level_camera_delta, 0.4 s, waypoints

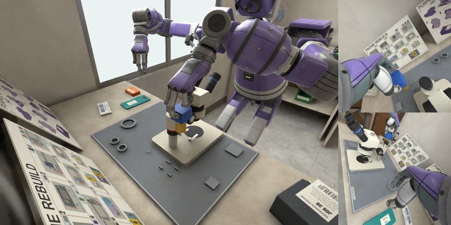R -117 298 819, 0 100 0, -10 0 -100, 48, tips 15 15 125, 24 79 126, 7 79 126, -10 40 66. L 30 279 436, 0 100 -2, 71 1 71, 37, tips 15 -21 124, 23 -73 125, 5 -73 125, -10 -43 56. Base. Camera 514, -1 55 83, 100 1 0

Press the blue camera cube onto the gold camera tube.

R500500500500500500501t500500500i500500500m500500500r500500500 L543431594500498500485t505454480i498525492m500524491r500501501 B500500500
